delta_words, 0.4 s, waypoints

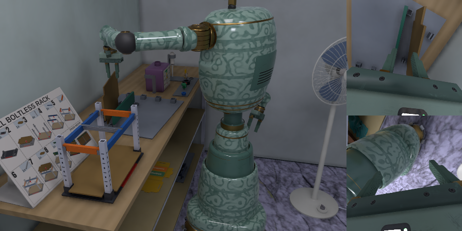R 494 967 1851, -35 87 -35, 61 49 62, 110. L -317 507 1585, 1 100 0, -99 1 17, 34. Base. Camera 1566, -1 42 91, 100 2 0

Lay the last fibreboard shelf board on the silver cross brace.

R right 1 tipaway 0 L left 35 down 4 away 72 ccw 7 B500501500
